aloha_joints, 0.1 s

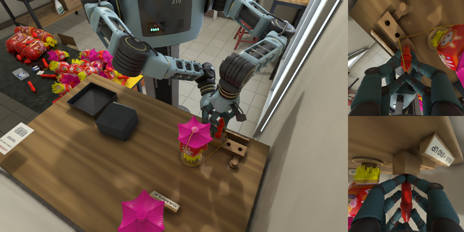R joints 85 -11 -121 92 25 -91 34, 489 94 874, 89 -3 -45, 4 100 0, 1, tips 19 -8 130, 19 9 130, -19 15 131, -19 -14 130. L joints 76 26 -73 88 -97 103 -23, 479 91 932, -11 0 -99, 12 -99 -1, 13, tips 19 15 129, 19 -15 130, -19 -4 131, -19 5 131. Torso joints 673. Base. Camera 849 -162 1465, -61 15 -78, 26 97 -1
[1.328, 0.461, -1.281, 1.537, -1.701, 1.795, -0.407, 0.12, 0.019, 0.015, 0.129, 0.019, -0.015, 0.130, -0.019, -0.004, 0.131, -0.019, 0.005, 0.131, 1.490, -0.190, -2.105, 1.598, 0.441, -1.585, 0.594, 0.01, 0.019, -0.008, 0.130, 0.019, 0.009, 0.130, -0.019, 0.015, 0.131, -0.019, -0.014, 0.130, 0.673, 0.000, 0.000, 0.000]

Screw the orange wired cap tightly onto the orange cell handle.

[1.371, 0.460, -1.351, 1.532, -1.685, 1.780, -0.626, 0.00, 0.019, -0.014, 0.113, 0.019, 0.031, 0.089, -0.019, 0.040, 0.086, -0.019, -0.039, 0.086, 1.489, -0.196, -2.110, 1.590, 0.433, -1.583, 0.596, 0.00, 0.019, 0.025, 0.106, 0.019, -0.034, 0.090, -0.019, -0.030, 0.093, -0.019, 0.029, 0.094, 0.672, 0.000, 0.000, 0.000]
